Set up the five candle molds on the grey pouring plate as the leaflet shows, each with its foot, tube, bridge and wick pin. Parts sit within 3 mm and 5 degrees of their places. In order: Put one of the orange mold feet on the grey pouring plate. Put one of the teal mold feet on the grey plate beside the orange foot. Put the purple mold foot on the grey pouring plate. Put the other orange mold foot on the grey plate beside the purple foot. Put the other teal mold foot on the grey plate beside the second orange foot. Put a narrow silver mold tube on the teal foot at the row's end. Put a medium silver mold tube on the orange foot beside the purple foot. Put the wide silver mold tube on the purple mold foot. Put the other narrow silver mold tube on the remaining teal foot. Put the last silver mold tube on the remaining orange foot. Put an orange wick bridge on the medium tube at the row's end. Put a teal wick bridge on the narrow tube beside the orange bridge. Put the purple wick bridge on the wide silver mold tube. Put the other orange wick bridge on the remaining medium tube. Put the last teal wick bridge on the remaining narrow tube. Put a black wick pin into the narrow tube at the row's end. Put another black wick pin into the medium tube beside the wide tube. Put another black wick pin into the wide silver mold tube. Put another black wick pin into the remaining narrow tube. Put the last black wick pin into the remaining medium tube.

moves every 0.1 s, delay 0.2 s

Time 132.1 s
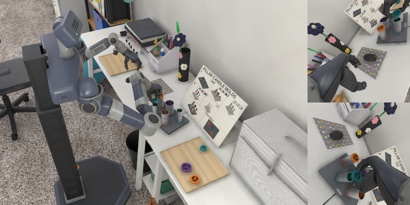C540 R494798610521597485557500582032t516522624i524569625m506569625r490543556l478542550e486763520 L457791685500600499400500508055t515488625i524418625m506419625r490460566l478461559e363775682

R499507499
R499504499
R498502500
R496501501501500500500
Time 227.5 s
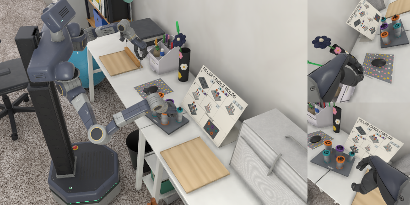C540 R506781558485597521581500559048t515515624i524578625m507579625r490540566l478540559e428763506 L473775689499600500405500532004t515464624i524444625m506446626r490457556l478458551e388751735

L513494450500508499500e543491489
L513495449499508499500e542491486
L513495449499509500500
L514494449500509500500
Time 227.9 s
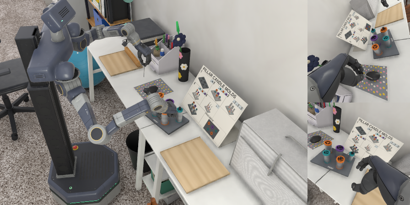C540 R506781558485597521581500559048t515515624i524578625m507579625r490540566l478540559e428763506 L478773669500600500410499543004t515464624i524444625m506446626r490457556l478458551e402748732

L514494449500508499500
L513494449499508499500e538489473
L513494450499508500500i498505498
L513494450500508500500
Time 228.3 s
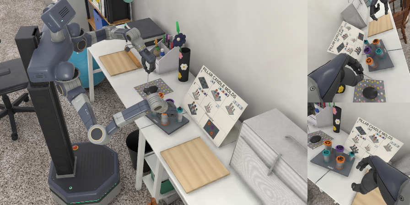C540 R506781558485597521581500559048t515515624i524578625m507579625r490540566l478540559e428763506 L486771643499600500417499556004t515464624i524444625m506446626r490457556l478458551e425742719

L513494450500509499500
L512496452500509499500t500491498m500504498e527494463
L511500457499508499500t500490497i499506498e521495467
L506507473499506499500t500489497
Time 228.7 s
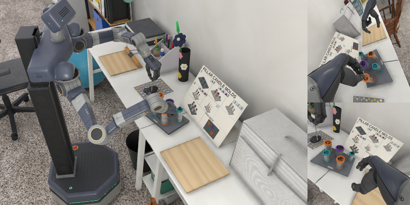C540 R506781557485597521581500559048t515515624i524578625m507579625r490540566l478540559e428763506 L492769620499600500425499566004t515464624i523444625m506446626r490457556l478458551e440739703

L502512489500504500500
L500509499
L499503501499500499500
L499500501499500499500
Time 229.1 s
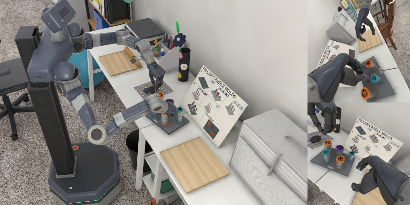C540 R506781557485597521581500559048t515515624i524578625m507579625r490540566l478540559e428763506 L495772610499600501431499572004t515464624i524444625m506446626r490457556l478458551e443739697

hold
Li498507497m500505497l501501501
hold
hold
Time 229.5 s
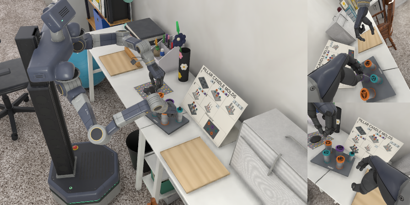C540 R506781557485597521581500559048t515515624i524578625m507579626r490540566l478540559e428763506 L495773610500600500431500572004t515463624i524444625m506446626r490457556l478458551e443740697

Li499505498m500504498l501501501
hold
Ll501501501
hold
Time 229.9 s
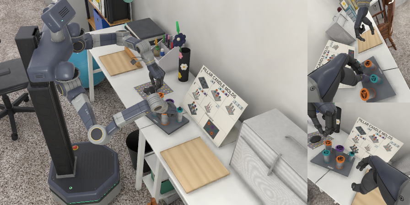C540 R506781557485597521581500559048t515515624i524578625m507579625r490540566l478540559e428763506 L495773610500600500431500572004t515464624i524444625m506446625r490457556l479459552e443740697

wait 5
L499499503
hold
hold
hold
L497505501499500499500
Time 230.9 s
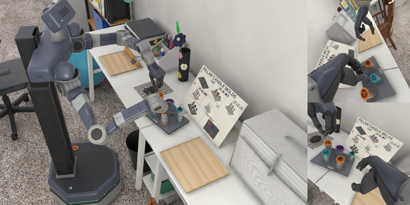C540 R506781557485597521581500559048t515515624i524578625m507579625r490540566l478540559e428763506 L495772610500600500431500572004t515463624i524444625m506446625r490457556l479460552e442740697

L496511501498500499500
L497511501498500499500
L498509501
L498509501499500500500
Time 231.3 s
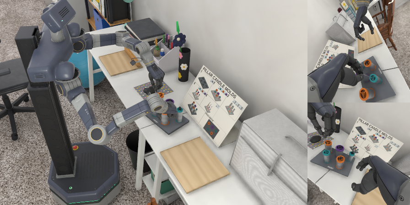C540 R506781557485597521581500559048t515515624i524578625m507579625r490540566l478540559e428763506 L494776610501600498431502572004t515463624i524444625m506446625r490457556l479460552e441744699

L499509501
L499513501e498506501
L499518501e498506501
L499522501
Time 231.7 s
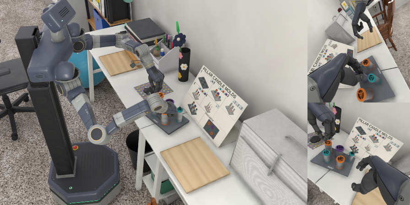C540 R506781557485597521581500559048t515515624i524578625m507579625r490540566l478540559e428763506 L494780610501600497431503572004t515463624i524444625m506445625r490457556l479460552e440747699

L499524501
L499525501
L499525501
L499519500
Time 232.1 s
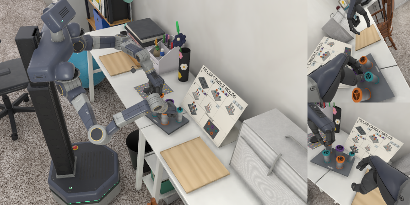C540 R506781557485597521581500559048t515515624i524578625m507579625r490540566l478540559e428763506 L494790610501600497431503572004t515463624i524444625m506445625r490457556l479460552e438752699

L499514500
L498511500
L498508501
L499504501
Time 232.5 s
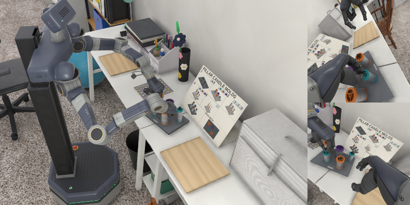C540 R506781557485597521581500559048t515515624i524578625m507579625r490540566l478540559e428763506 L494799610501600497431503572004t515463624i524444625m506446625r490457556l479460552e437756699

hold
hold
hold
L499499501t500495499i499503499m500502499l500500501
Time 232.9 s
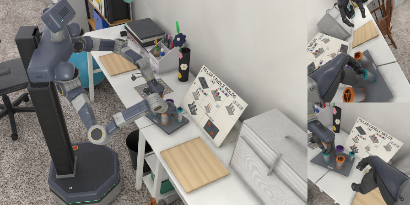C540 R506781557485597521581500559048t515515624i524578625m507579625r490540566l478540559e428763506 L494801610501600497431503572004t515463624i524444625m506445625r490457556l479460552e436757699

Lt500501500i500501500m500501500l500500501e501496501
L499499501500499500500t500501500i500498500m500499500l501500500
Lt500502500i500497500m500497500l501500500
Lt500503500i500496500m500496500
L499498500t500507500i500493500m500490500r500501502l500500502
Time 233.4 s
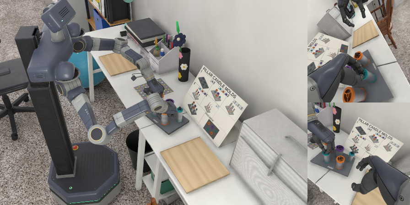C540 R506781557485597521581500559048t515515624i524578625m507579625r490540566l478540559e428763506 L494801610501600497430503572007t515465625i524443625m506445626r490457556l479460553e437756699

L499489500500499499500t500505500i500495500m500492500r500502506l500501502
L498480503r500501504l500500504
L495477515500496500500r500503504l500500503
L491479529500493501500r500502504l500500503
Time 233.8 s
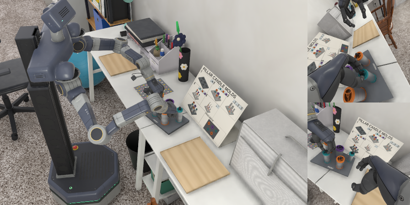C540 R506781557485597521581500559048t515515624i524578625m507579625r490540566l478540559e428763506 L494797610502600497430503571021t515471625i524436625m506435626r490458560l479461554e437754699

L487486541500492500500l500501502e480497530
L485494549500492500500l500500502e472500535
L484498552500493501500r500500502e467503534
L484499551500493501500l501500501e464504531
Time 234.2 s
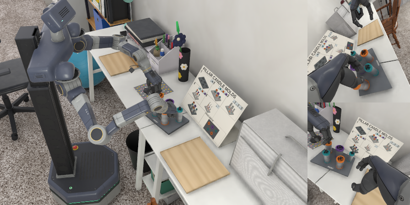C540 R506781557485597521581500559048t515515624i524578625m507579625r490540566l478540559e428763506 L490790624502600497423503564021t515471625i524435625m506435626r490460564l478461558e428753712

L484498551501492500500r500499501e462504528
L484498551501492500500e461503525
L484498551500492501500e459502522
L485498551500492501500e459502518
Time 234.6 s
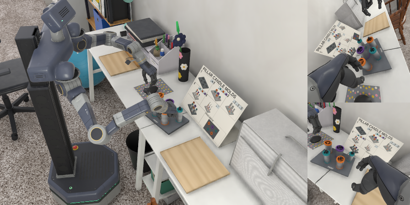C540 R506781558485597521581500559048t515515624i524578625m507579625r490540566l478540559e428763506 L483789647502600498416503554022t515471625i524435625m506435626r490460566l479461559e411755725

L485498551501493501500e459501515
L484498551501493501500e459500512
L484498551500492500500e458500509
L485498551500492500500
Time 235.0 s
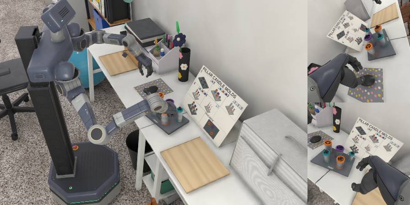C540 R506781558485597521581500559048t515515624i524578625m507579625r490540566l478540559e428763506 L477789670501600498410502544022t515471625i524435625m506435626r490460566l479461559e391756732

L485498551500492501500
L485498551501492501500
L485498550501492500500e469498500
L484498550500492500500e471496499
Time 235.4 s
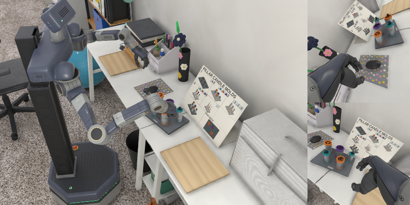C540 R506781558485597521581500559048t515515624i524578625m507579626r490540566l478540559e428763506 L470788693501600498405502532022t515471625i524435625m506435626r490460566l479461559e374757734

L484497551500492500500e475498497
L485497551501493500500e479498497
L485498551501493501500e483497498
L484498551500492501500e486497498
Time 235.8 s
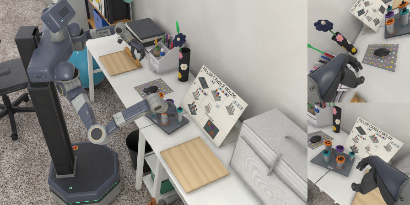C540 R506781558485597521581500559048t515515624i524578625m507579625r490540566l478540559e428763506 L463787716502600498402502520022t515471625i524435625m506435626r490460566l479461559e362756732

L484498550500492500500e488497498
L484498550501492500500e491496499
L485497551501492500500e495495500
L485498551500492500500e498495501
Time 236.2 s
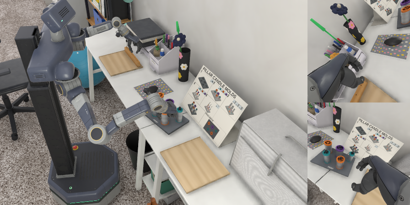C540 R506781558485597521581500559048t515515624i524578625m507579625r490540566l478540559e428763506 L457787739501600499400501509022t515471625i524435625m506435626r490460566l479461559e356755731

L485498550500492500500e500494502
L484498550501492500500e502494503
L484497550501492500500e504492504
L484497550501492501500e508489506
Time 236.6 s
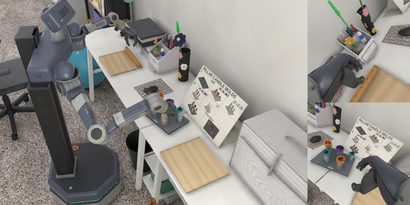C540 R506781558485597521581500559048t515515624i524578625m507579625r490540566l478540559e428763506 L451786759501600499400501498022t515471625i524435625m506435626r490460566l479461559e355753732

L485497550501492501500e512490506
L485498549501492500500e514491506
L485500547501492500500e516491506
L487502542501493500500e518490506
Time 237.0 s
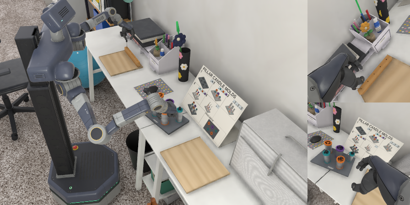C540 R506781558485597521581500559048t515515624i524578625m507579626r490540566l478540559e428763506 L444785782500600499401500486022t515471625i524435625m506435626r490460566l479461559e359749734

L492508527501494500500
L496513512501496500500
L497510503
hold
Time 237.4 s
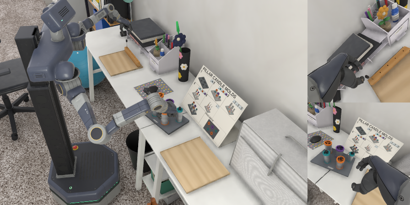C540 R506781558485597521581500559048t515515624i524578625m507579625r490540566l478540559e428763506 L439787799501600500403501475022t515471625i524435625m506435626r490460566l479461559e365745736

hold
hold
hold
hold
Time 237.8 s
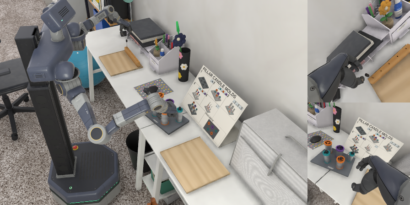C540 R506781558485597521581500559048t515515624i524578625m507579625r490540566l478540559e428763506 L439790800501600500404501474022t515471625i524435625m506435626r490460566l479461559e365747736

L500499498
L500498497
hold
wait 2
L499508499500499500500
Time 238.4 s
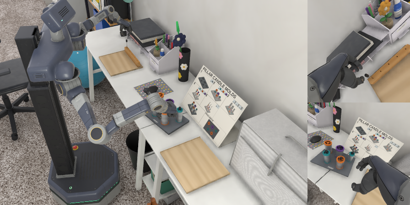C540 R506781558485597521581500559048t515515624i524578625m507579626r490540566l478540559e428763506 L439789800500600500403501474022t515471625i524435625m506435626r490460566l479461559e365747736

L499516499
L499519499
L500518499
L499516499
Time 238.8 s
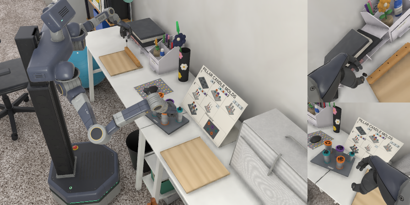C540 R506781558485597521581500559048t515515624i524578625m507579626r490540566l478540559e428763506 L439795800500600500404500473022t515471625i524435625m506435626r490460566l479461559e365750735

L499512499
L499507499
hold
hold
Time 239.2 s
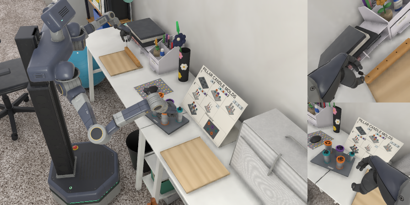C540 R506781558485597521581500559048t515515624i524578625m507579626r490540566l478540559e428763506 L439801800500600500404500473022t515471625i524435625m506435626r490460566l479461559e366753734

hold
Lt500494500i500505500m500506500
hold
L500498499500501500500t500494500i500505500m500506500
Lt500495500i500505500m500506500
L499499499t500495500i500505500m500506500
